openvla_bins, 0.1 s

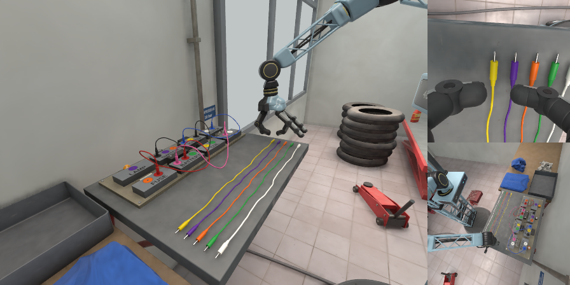R 271 -37 916, 16 94 31, 81 6 -58, 24, tips 0 -25 158, 30 125 157, 0 22 160, -30 125 157. Base. Camera 378, -5 -92 -39

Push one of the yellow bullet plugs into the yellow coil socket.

129 136 132 128 129 129 37 128 129 128 128 128 128 128 127 128 128 128 128 128 128 128
